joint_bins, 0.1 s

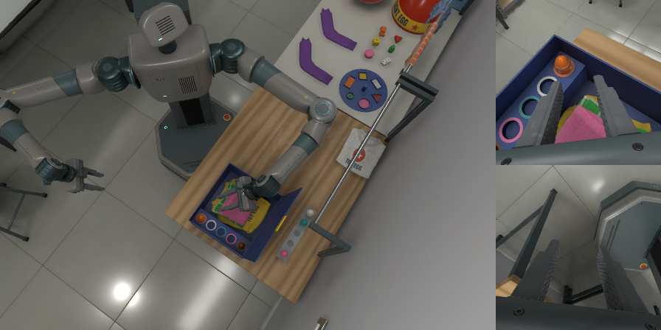R joints 88 87 -90 123 -75 76 -56, 419 -408 113, 0 35 -94, -100 1 0, 51. L joints 95 46 -99 100 126 -50 -52, 617 92 174, -1 -71 -71, -100 2 -1, 41. Torso joints 637. Base. Camera 907 132 1586, -29 7 -95, 18 98 1

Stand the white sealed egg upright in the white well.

128 128 128 128 128 128 128 101 134 137 121 138 121 136 142 83 127 128 128 128
